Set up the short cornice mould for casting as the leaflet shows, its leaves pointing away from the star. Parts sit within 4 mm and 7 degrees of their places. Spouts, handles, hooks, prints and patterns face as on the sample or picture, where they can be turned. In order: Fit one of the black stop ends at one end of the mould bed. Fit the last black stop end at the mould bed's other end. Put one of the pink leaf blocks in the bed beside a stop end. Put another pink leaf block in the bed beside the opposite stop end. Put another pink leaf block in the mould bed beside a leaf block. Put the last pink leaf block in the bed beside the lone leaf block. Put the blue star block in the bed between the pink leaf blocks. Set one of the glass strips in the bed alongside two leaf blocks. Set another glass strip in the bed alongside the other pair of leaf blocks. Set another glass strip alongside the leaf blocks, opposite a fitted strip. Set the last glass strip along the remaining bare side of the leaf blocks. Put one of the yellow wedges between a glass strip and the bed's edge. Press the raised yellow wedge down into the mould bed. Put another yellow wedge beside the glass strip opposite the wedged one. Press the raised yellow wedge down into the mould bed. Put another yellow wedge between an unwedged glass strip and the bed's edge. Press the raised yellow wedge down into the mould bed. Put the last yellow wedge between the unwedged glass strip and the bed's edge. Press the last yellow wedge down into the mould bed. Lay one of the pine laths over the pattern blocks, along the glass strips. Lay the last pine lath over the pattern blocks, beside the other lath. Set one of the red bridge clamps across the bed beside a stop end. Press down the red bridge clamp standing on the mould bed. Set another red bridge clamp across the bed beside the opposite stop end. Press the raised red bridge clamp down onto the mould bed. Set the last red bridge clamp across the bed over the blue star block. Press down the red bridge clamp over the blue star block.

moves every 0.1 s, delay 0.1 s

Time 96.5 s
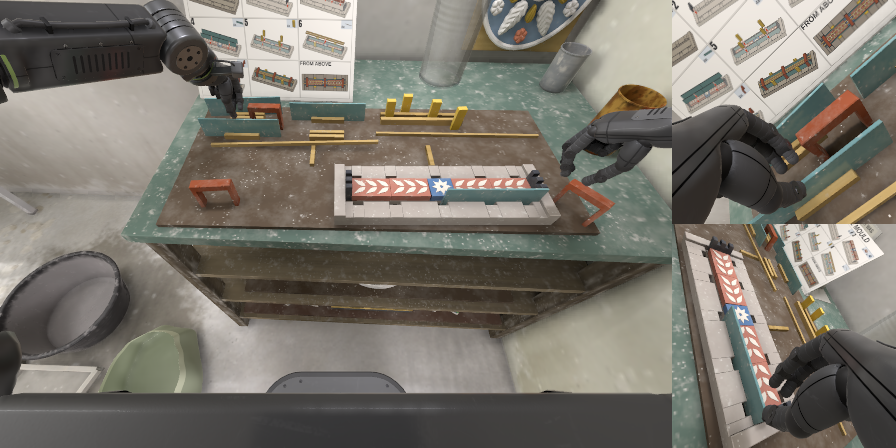C556 R592576321499600501434499575015t513525605i520553605m505553605r492534555l482533550e630552237 L447591384500600500497500400015t513475605i520447605m505447605r492466556l482467550e408529298 E500556

hold
hold
hold
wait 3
R498499499
hold
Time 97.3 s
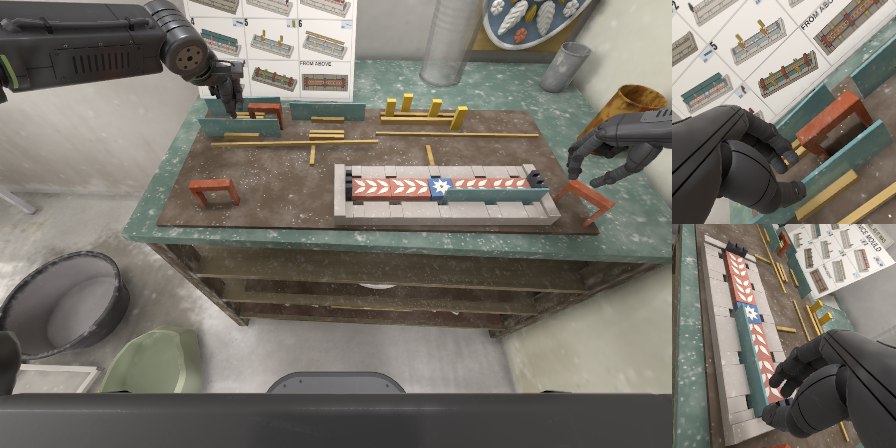C556 R594576321500600500430500571015t513525605i520553605m505553605r492534555l482533550e630552237 L447591384500600500497500400015t513475605i520447605m505447605r492466556l482467550e408529298 E500556

hold
hold
L499508499
L499516498
L499521498499500500500e499515504
L499519499e499516504
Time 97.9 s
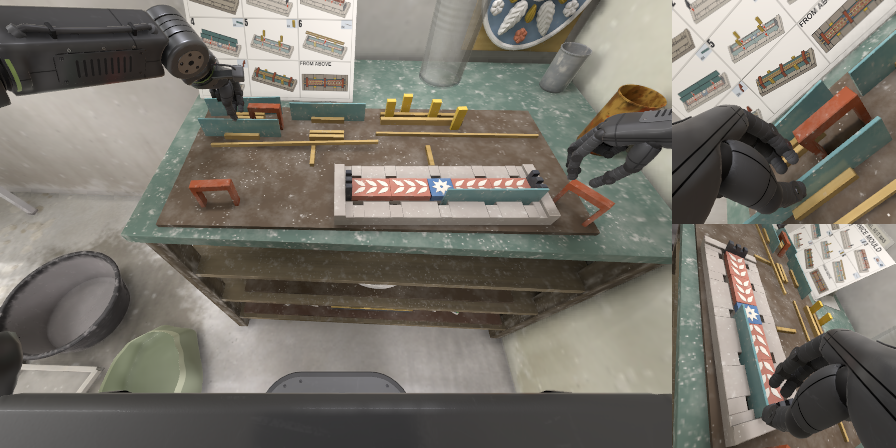C556 R593576321500600500430500571015t513525605i520553605m505553605r492534555l482533550e630552237 L447592384500600500497500400015t513475605i520447605m505447605r492466556l482467550e407530298 E500556

L499513499
R499500499
hold
hold
hold
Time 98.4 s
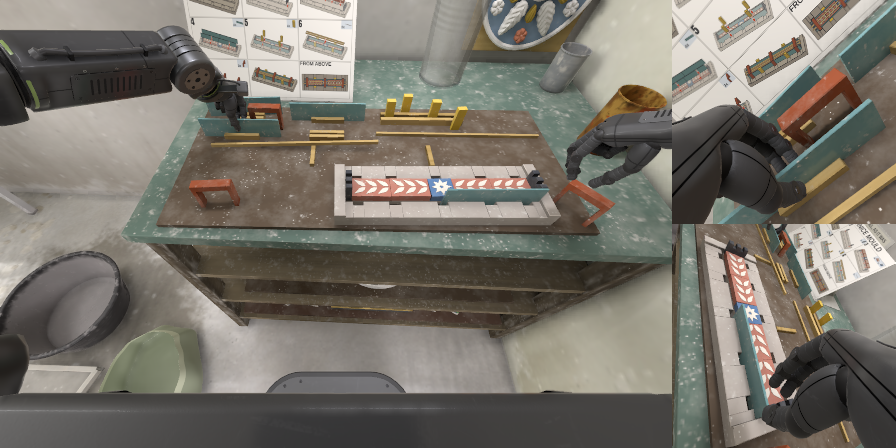C556 R593576321500600500430500571015t513525605i520553605m505553605r492534555l482533550e630552237 L447599384500600499497499400015t513475605i520447605m505447605r492466556l482467550e407534299 E500556

Lt500494500i500505500m500505500
hold
Lt500494500i500506500m500505500
Lt500494500i500506500m500505500
Lt500495500i500506500m500505500
Lt500497500m500505500
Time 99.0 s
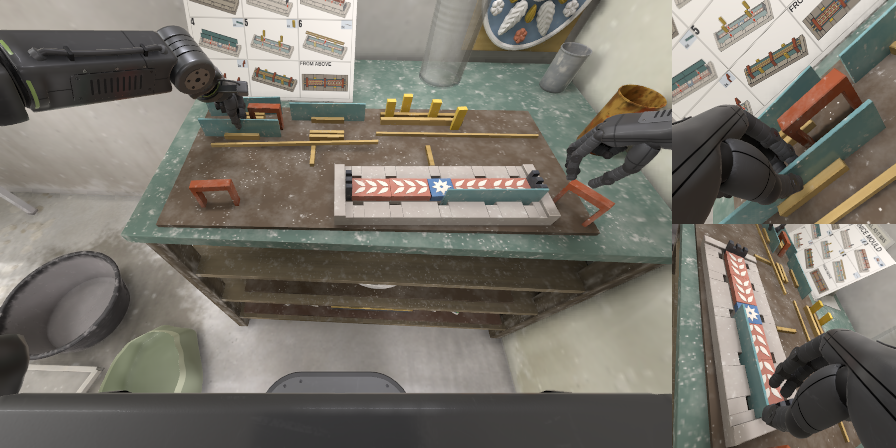C556 R593576321500600500430500571015t513525605i520553605m505553605r492534555l482533550e630552237 L447599384500600499497499400002t513468605i520454606m505454606r492466556l482467550e407534299 E500556

Lt501493497i499503498m500502498r500500499l501500499
Lt501486494i498505497m500504496r500500498l501500498
Lt502481491i498507496m500506495r500500497
Lt502483493l501500498
L499494499i498509497m499508497r500500498l500500498
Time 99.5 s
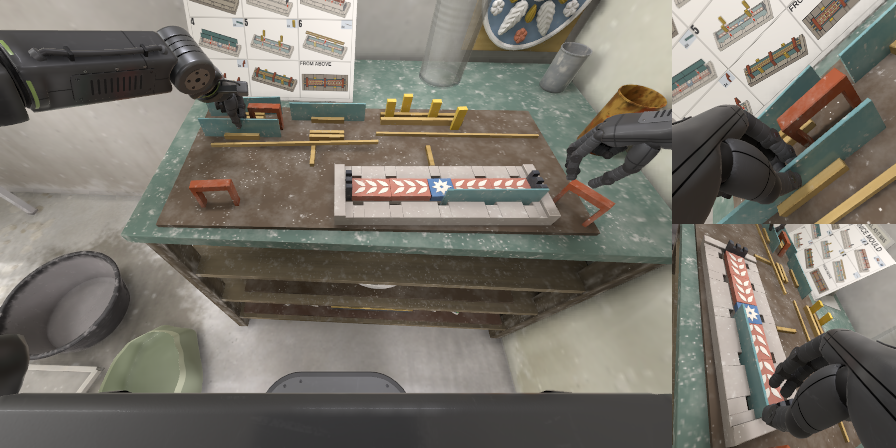C556 R593576321500600500430500571015t513525605i520553605m505553605r492534555l482533550e630552237 L447599384500600499497499400000t513466604i520454605m506454605r492466553l482467548e407534299 E500556

L499485499i498509496m499508496r500500498
L507478495r500500498l500500498
L522476489
L538480482r500500498l500499498
L549486477500499500500e517484505
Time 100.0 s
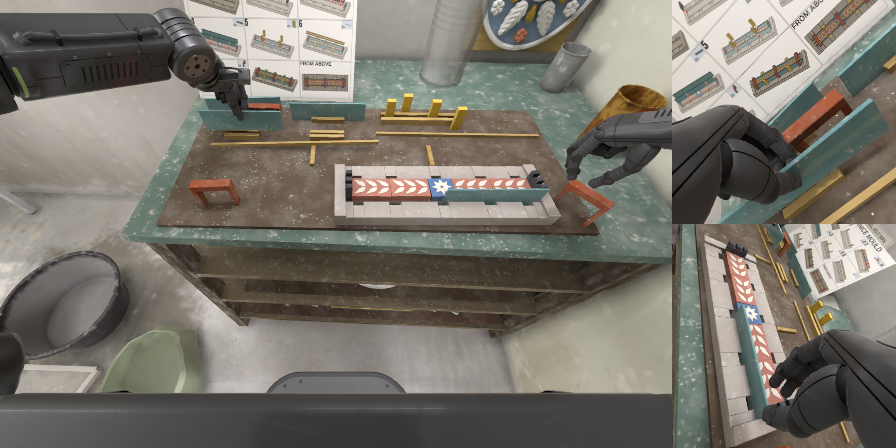C556 R593576321500600500430500571015t513525605i520553605m505553605r492534555l482533550e630552237 L452592382500600500497500400000t513466604i521455605m506454605r492467551l482467546e407532298 E500556

L554490475e522485508
L556493474i497508497r500499498l500499498e525486509
L556493474e528488510
L557494473e531489510
L557494473e534490510
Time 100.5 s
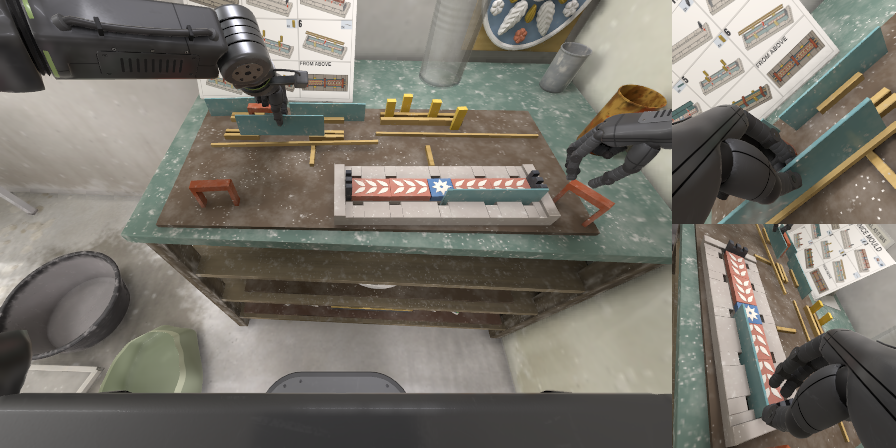C556 R593576321500600500430500571015t513525605i520553605m505553605r492534555l482533550e630552237 L476588371500600500498500400000t513466604i520454605m506455605r492466548l482465543e416525301 E500556

L557493473r500499499e536491510
L556493473500499500500e538492509
L556494473e541493508
R499499499 L556494473e543494506
L556494474e545495505
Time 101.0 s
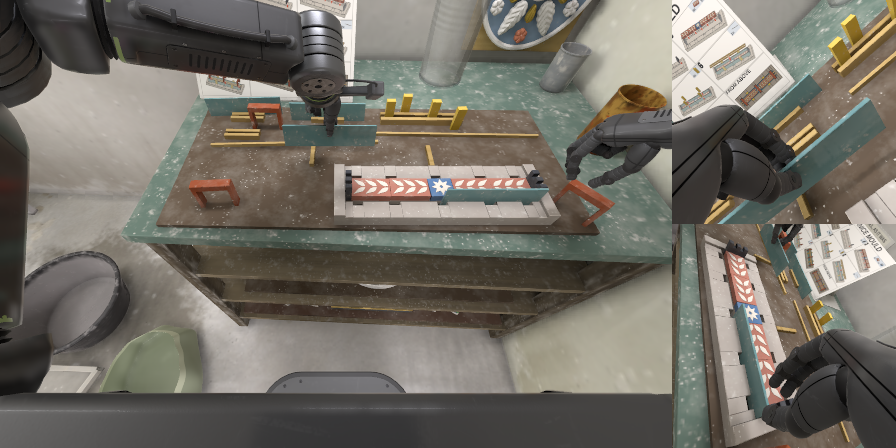C556 R593576321500600500430500571015t513525605i520553605m505553605r492534555l482533550e630552237 L501586359499600500499500400000t513466604i519454605m506455605r492465547l482465543e432521305 E500556

L555494474e546496503
L554496475500500499500e546498501
L547500478
L535505483
L521507489
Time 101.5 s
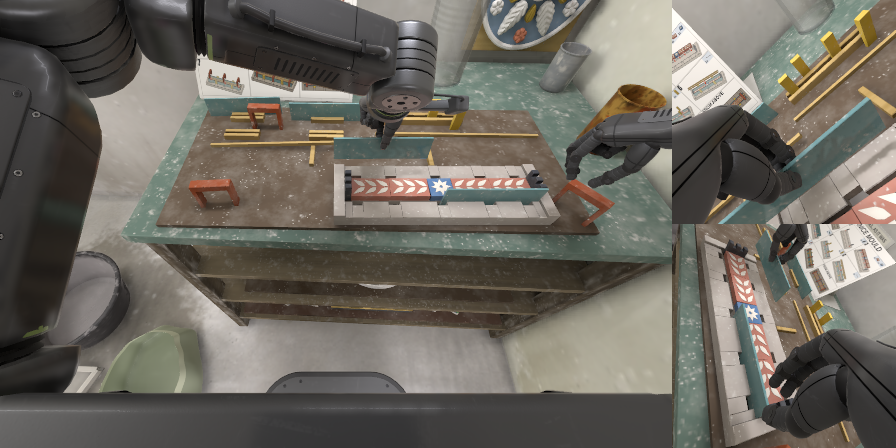C556 R593576321500600500430500571015t513525605i520553605m505553605r492534555l482533550e630552237 L524585349500600500499500400000t513466604i519454605m506455605r492465547l482465543e452519306 E500556

L509505494
hold
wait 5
L498499500
hold
hold
